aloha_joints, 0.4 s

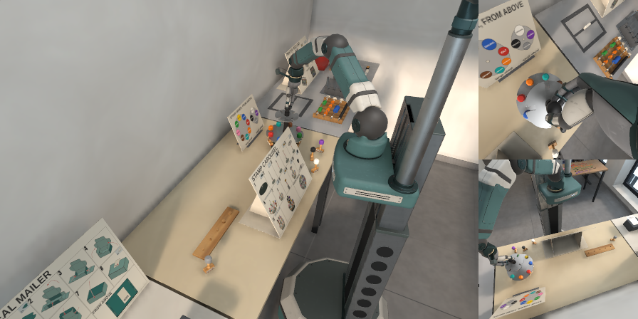R joints 59 56 69 55 36, 396 -493 252, 5 60 -80, -7 -80 -60, 25, tips 16 25 124, 23 65 125, 6 66 125. Torso joints 796. Base. Camera 231 1128 1139, 20 -77 -61, -97 -26 1
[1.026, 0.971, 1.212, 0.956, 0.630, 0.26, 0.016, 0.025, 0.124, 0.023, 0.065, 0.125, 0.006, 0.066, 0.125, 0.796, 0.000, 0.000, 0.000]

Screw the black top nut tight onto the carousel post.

[1.031, 0.870, 1.414, 0.857, 1.554, 0.11, 0.016, 0.035, 0.122, 0.023, 0.060, 0.124, 0.006, 0.061, 0.124, 0.796, 0.000, 0.000, 0.001]
